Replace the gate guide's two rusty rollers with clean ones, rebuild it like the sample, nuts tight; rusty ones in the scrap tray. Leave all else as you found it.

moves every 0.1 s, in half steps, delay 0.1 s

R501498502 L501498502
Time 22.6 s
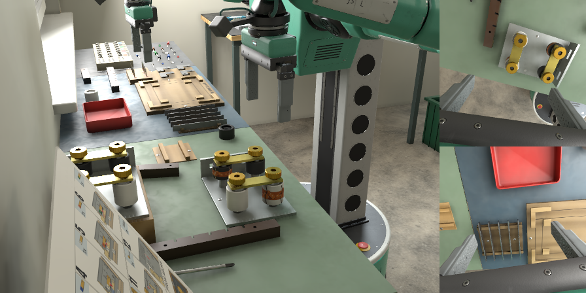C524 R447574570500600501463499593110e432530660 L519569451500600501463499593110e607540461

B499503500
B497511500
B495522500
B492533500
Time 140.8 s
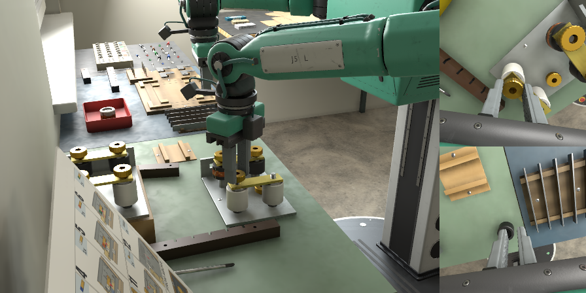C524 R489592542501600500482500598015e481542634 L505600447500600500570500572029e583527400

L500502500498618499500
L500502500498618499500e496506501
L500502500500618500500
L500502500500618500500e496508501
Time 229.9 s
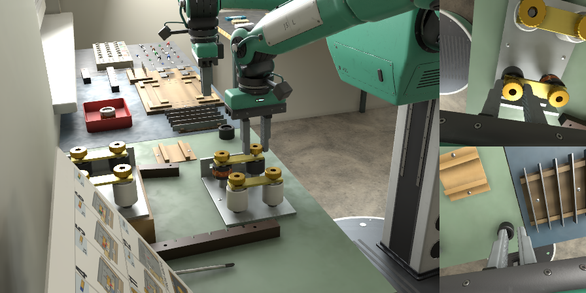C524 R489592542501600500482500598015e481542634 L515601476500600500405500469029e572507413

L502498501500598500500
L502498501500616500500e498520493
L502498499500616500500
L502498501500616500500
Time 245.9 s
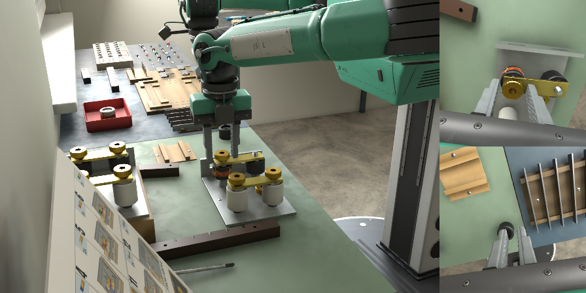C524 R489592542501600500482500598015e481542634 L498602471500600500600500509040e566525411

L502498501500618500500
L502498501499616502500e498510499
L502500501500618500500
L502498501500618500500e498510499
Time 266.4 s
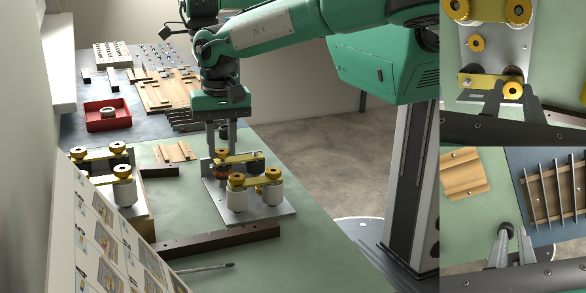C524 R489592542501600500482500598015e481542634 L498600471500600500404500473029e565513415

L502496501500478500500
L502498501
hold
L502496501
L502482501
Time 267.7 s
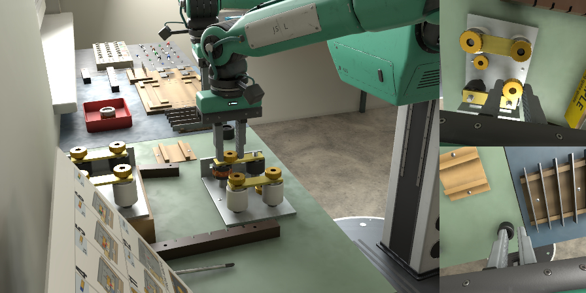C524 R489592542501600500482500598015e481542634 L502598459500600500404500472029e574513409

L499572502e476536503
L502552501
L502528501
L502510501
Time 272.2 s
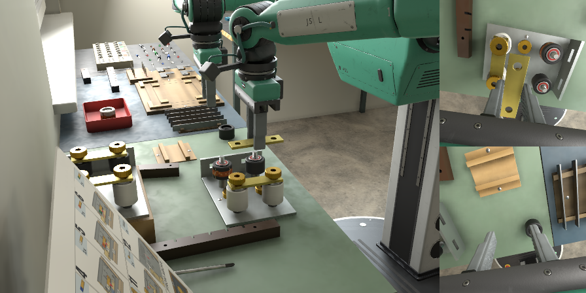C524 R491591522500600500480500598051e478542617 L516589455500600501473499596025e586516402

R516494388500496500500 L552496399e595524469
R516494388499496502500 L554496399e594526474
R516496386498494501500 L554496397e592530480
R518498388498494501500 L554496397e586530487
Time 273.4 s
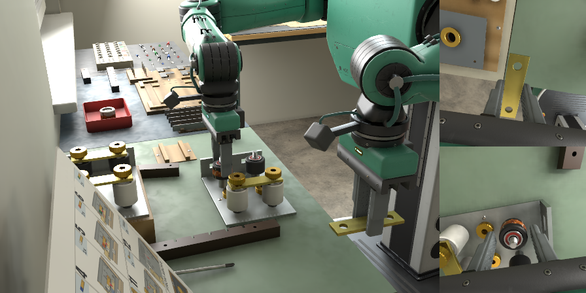C524 R497609472500600500473500596051e487550565 L549591390500600501473499596025e641536393

R501500502
hold
hold
hold
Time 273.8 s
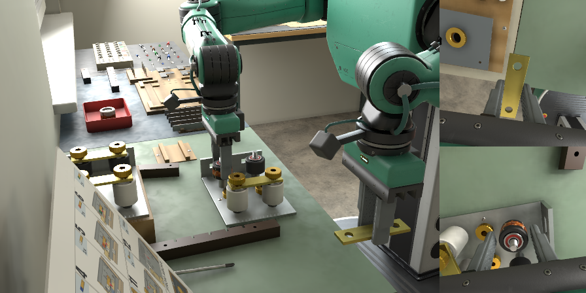C524 R497609472500600500473500596051e487550565 L549592389500600500473500596025e642537393

L501496504
hold
L501496504
L501496504
hold
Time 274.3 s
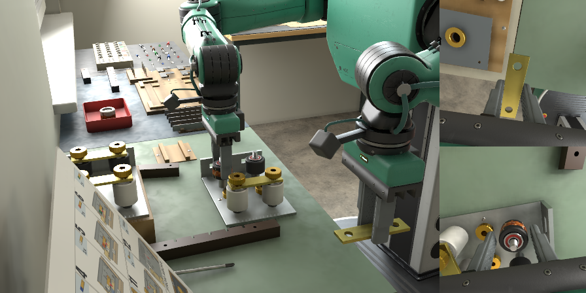C524 R497609472500600500473500596051e487550565 L549592389500600500473500596025e642537393

hold
R501498502500500500460
R501498502500500500460
R501498502500500500460
R502498501499500502490
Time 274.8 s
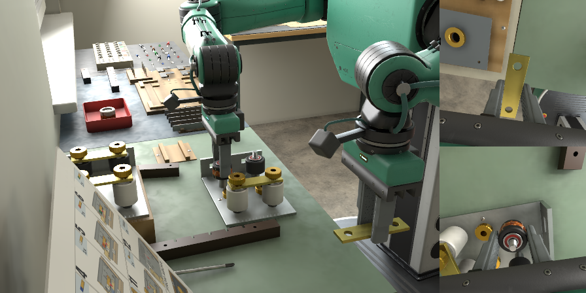C524 R497609472500600500473500596039e487550565 L549592389500600500473500596025e642537393

R502496501499500502490
R502490501500500500490
R504484501
R504478501
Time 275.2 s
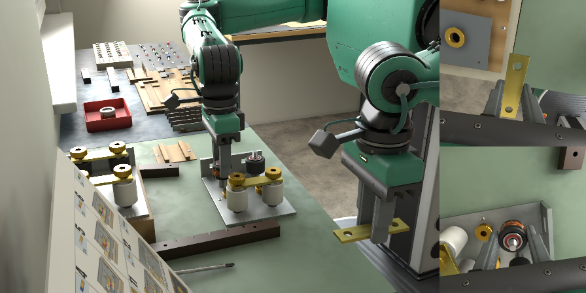C524 R497609472500600500473500596039e487550564 L549592389500600500473500596025e642537393

R504474501
R504480501
R504490501
R504500501
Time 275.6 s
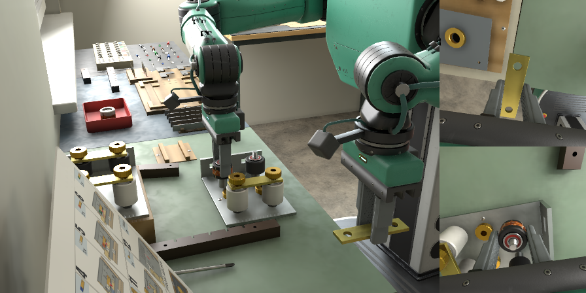C524 R497609472500600501473499596039e487550564 L549592389500600500473500596025e642537393

R504506501
hold
R501506502
hold
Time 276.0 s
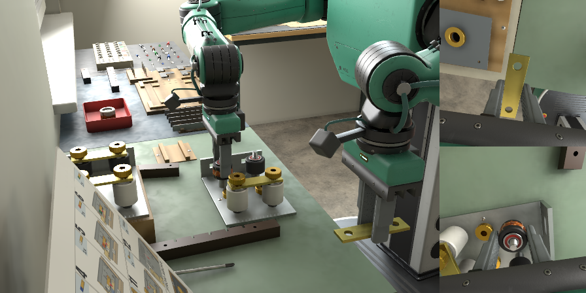C524 R497609472500600500473500596039e487550564 L549592389500600500473500596025e642537393

hold
R501492502
R501480502
R503474503e500484500
R503468503e500480500
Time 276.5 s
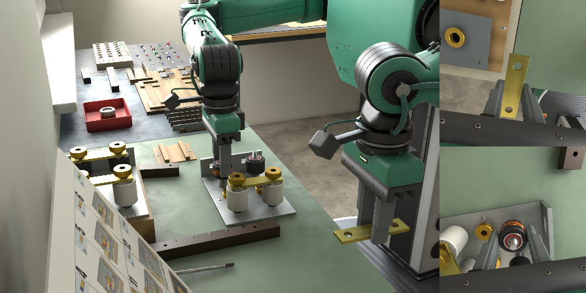C524 R497609472500600501473500596039e487550564 L549592389500600500473500596025e642537393

R503478503
R501498502
R501514502
R501526502
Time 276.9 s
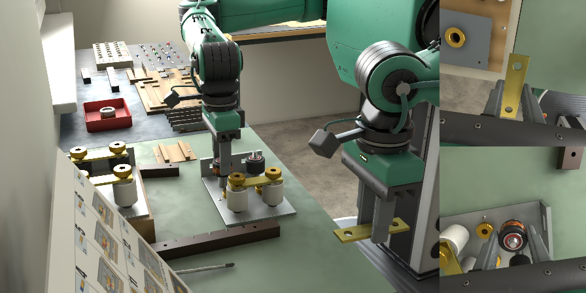C524 R497608472500600500473500596039e487549564 L549591389500600500473500596025e642537393

R501524502
hold
hold
hold
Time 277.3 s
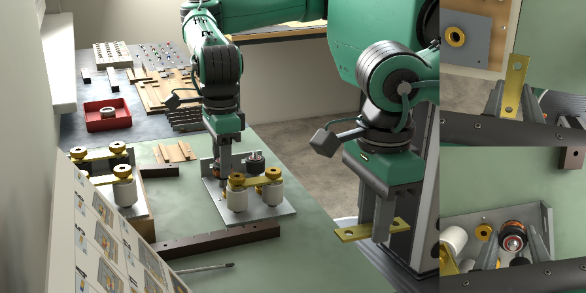C524 R497609472500600500473500596039e487550564 L549592390500600500473500596025e642537393

R499500502500500500500
hold
hold
hold
R501498502
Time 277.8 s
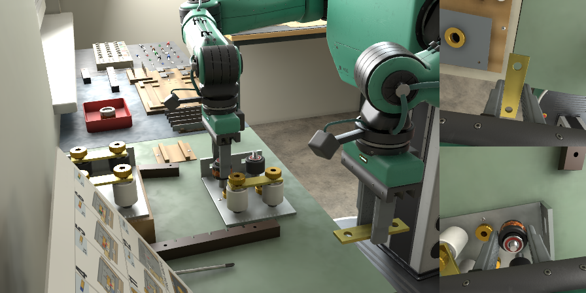C524 R497609472500600500473500596039e487550564 L549592389500600500473500596025e642537393

hold
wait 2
R501498502500500500510
R501498502500500500508
hold
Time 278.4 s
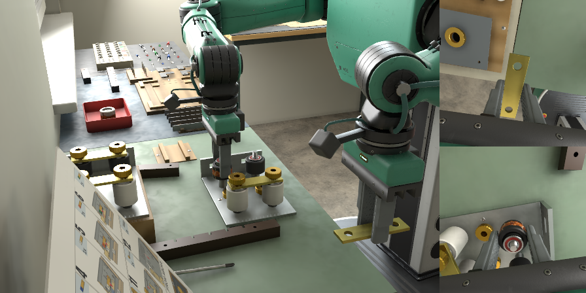C524 R497609472500600500473500596048e487550564 L549592389500600500473500596025e642537393

hold
hold
R501486502
R503468503
R503468503
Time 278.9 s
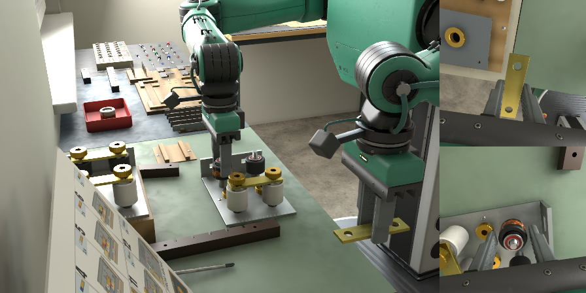C524 R497607472500600500473500596047e487550564 L549592389500600500473500596025e642537393

hold
hold
hold
hold
hold
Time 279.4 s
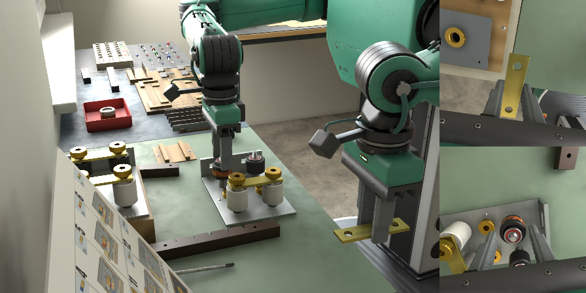C524 R498605472500600500473500596047e487548564 L549592389500600500473500596025e642537393

hold
R501498504
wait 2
R501496502498500499460
R501498502500500500460
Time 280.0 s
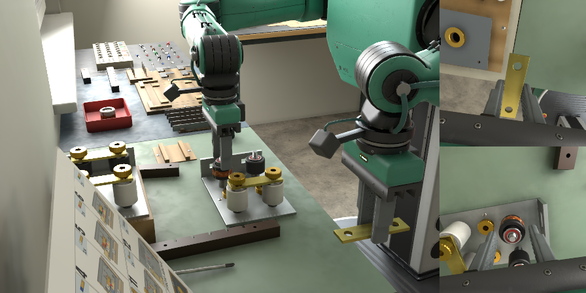C524 R498605472500600500473500596046e487548565 L549592389500600500473500596025e642537393

R501498502500500500463
hold
hold
R501476502
R501440502
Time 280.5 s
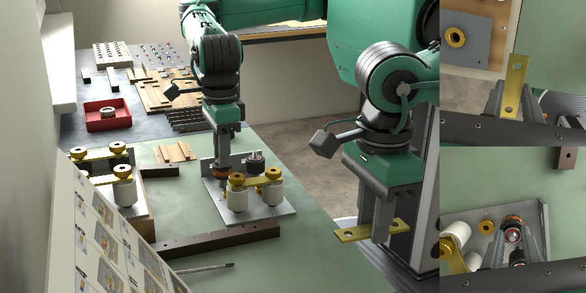C524 R498604472500600500473500596025e487548565 L549592389500600500473500596025e642537393

R515418492
R539432481
R546480472e521488458
R529502482e513494477
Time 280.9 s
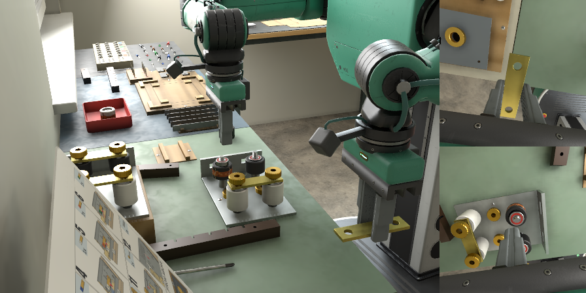C524 R501592470500600500473500596000e488542562 L549591390500600500473500596025e642537393

Re505500491
hold
hold
hold
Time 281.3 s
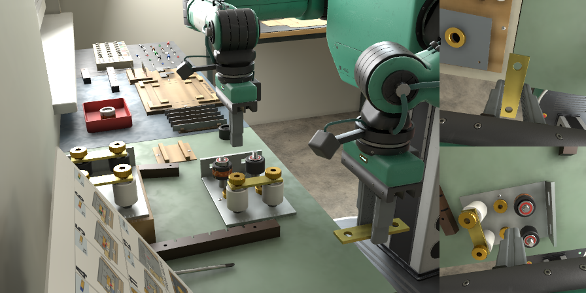C524 R505593468500600500473500596000e489541559 L549592389500600500473500596025e642537393

R501498502500500500540
R501498502500500500540
R501498502500500500540
R501498502500500500529
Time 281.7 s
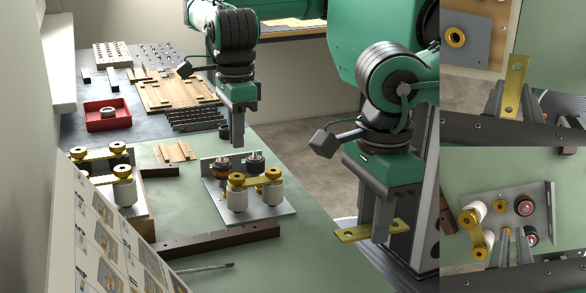C524 R505593468500600500473500596021e489541559 L549592389500600500473500596025e642537393

hold
hold
R496500505
R475512520
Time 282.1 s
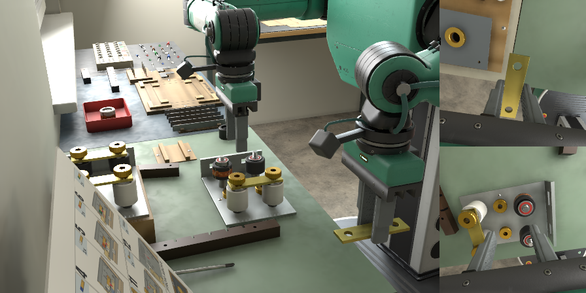C524 R505593468500600500473500596050e489541559 L549592389500600500473500596025e642537393

R454528534
R463554526
R486574510
R501562502
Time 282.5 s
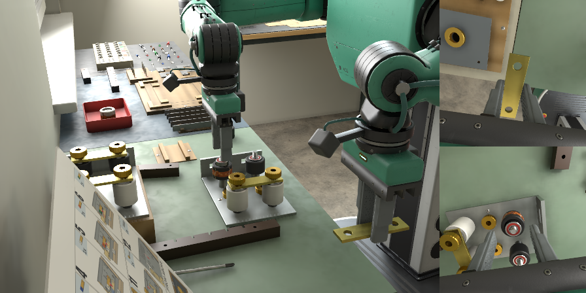C524 R497604472500600500473500596050e487548564 L549592390500600500473500596025e642537393

R504534501
R501512502
hold
hold
